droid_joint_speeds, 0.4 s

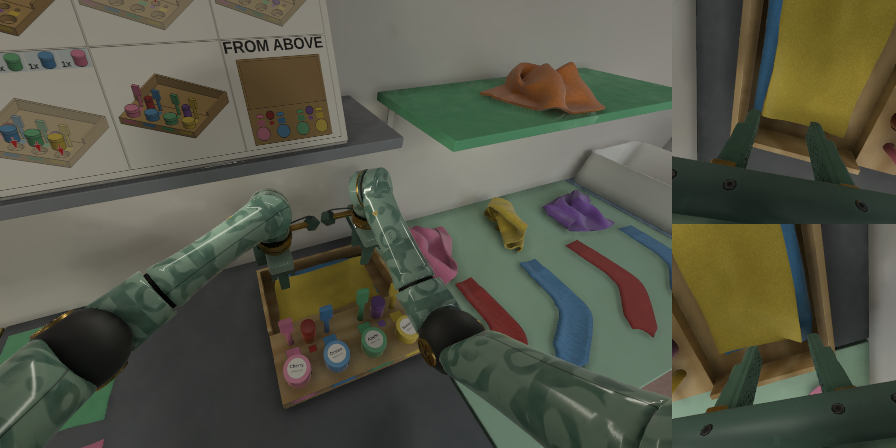R joints 47 -4 -8 73 132 133 42, 586 -173 91, 13 1 -99, 98 14 13, 48. L joints 66 4 -65 67 83 -112 7, 556 24 89, 13 1 -99, -98 -14 -13, 48. Torso joints 335. Base. Head -12 42. Camera 149 -17 598, 73 -16 -67, -21 -98 0

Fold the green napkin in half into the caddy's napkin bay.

[-0.07, 0.04, -0.04, 0.20, -0.04, 0.11, -0.04, 0.56, -0.01, 0.06, -0.02, 0.21, 0.02, -0.09, 0.16, 0.56, 0.000, 0.000, 0.000, 0.000, 0.00, 0.00]
